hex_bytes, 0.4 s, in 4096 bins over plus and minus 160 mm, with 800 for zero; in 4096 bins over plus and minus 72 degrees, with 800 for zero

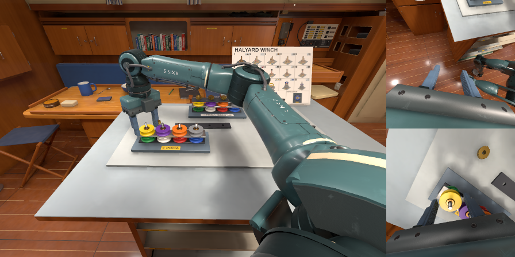R -157 297 453, 0 100 0, 69 0 73, 62. L -465 197 30, 28 81 52, 88 0 -47, 50. Base. Head -40 33. Camera 369, 0 55 83, 100 0 0

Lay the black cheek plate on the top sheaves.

7599E35B17FB80371F7758008008008008008008B2800800800800800
